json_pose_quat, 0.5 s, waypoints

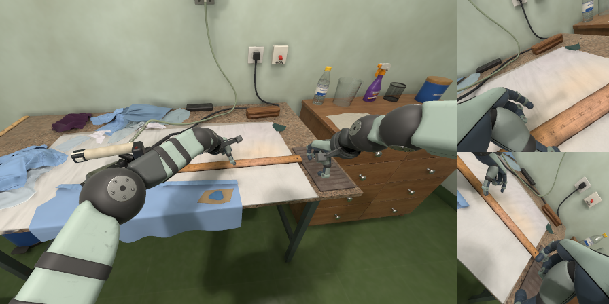R 499 -302 994, -1 1 -100, 100 0 -1, 32, tips 13 8 92, 13 70 92, 5 36 62, -9 34 55. L 691 -94 901, 1 -47 -88, -100 -2 0, 45, tips 13 1 103, 13 -77 103, 5 -37 63, -8 -34 55. Camera 140 -12 1365, 77 -10 -63, -12 -99 0
{"right": {"position": [0.499, -0.302, 0.994], "rotation": [0.004, -0.709, -0.706, 0.000], "gripper": 0.032, "thumb": [0.013, 0.008, 0.092], "index": [0.013, 0.070, 0.092], "middle": [0.005, 0.036, 0.062], "ring": [-0.009, 0.034, 0.055]}, "left": {"position": [0.691, -0.094, 0.901], "rotation": [0.170, 0.693, -0.679, 0.172], "gripper": 0.045, "thumb": [0.013, 0.001, 0.103], "index": [0.013, -0.077, 0.103], "middle": [0.005, -0.037, 0.063], "ring": [-0.008, -0.034, 0.055]}}

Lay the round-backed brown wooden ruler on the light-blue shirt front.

{"right": {"gripper": 0.033, "index": [0.012, 0.071, 0.092], "ring": [-0.009, 0.033, 0.056]}, "left": {"position": [0.690, -0.094, 0.881], "rotation": [0.171, 0.690, -0.682, 0.171], "gripper": 0.035, "thumb": [0.013, -0.006, 0.095], "index": [0.013, -0.073, 0.095], "middle": [0.005, -0.037, 0.062], "ring": [-0.008, -0.035, 0.055]}}
